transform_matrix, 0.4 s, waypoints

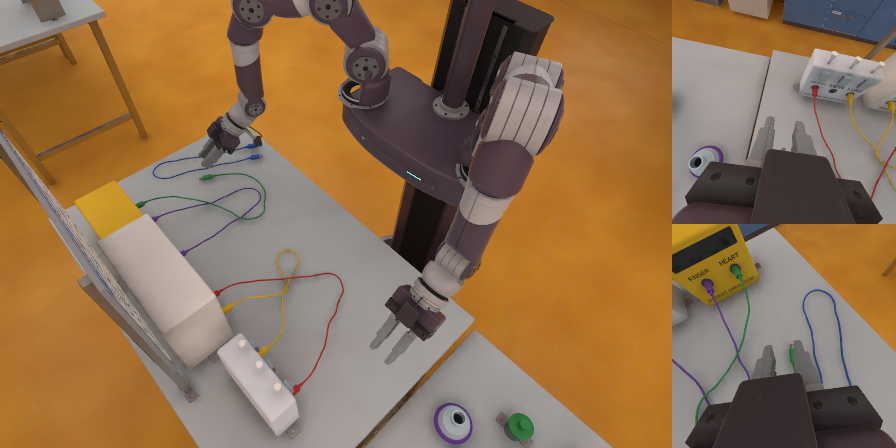R 411 -459 88, 66 -25 -70, -36 -93 -1, 28. L 474 291 185, 74 0 -68, 0 -100 0, 28. Base. Camera 745 424 966, -42 -42 -80, -73 68 2
right matrix: 0.652 -0.364 0.665 0.411 -0.262 -0.931 -0.252 -0.459 0.711 -0.010 -0.703 0.088; gripper: 0.028
left matrix: 0.678 -0.001 0.735 0.474 0.001 -1.000 -0.003 0.291 0.735 0.003 -0.678 0.185; gripper: 0.028
base: 0.000 0.000 0.000

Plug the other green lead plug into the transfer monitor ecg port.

right matrix: 0.650 -0.402 0.645 0.386 -0.291 -0.916 -0.277 -0.460 0.702 -0.007 -0.712 0.068
left matrix: 0.678 -0.001 0.735 0.474 0.001 -1.000 -0.003 0.290 0.735 0.003 -0.678 0.184
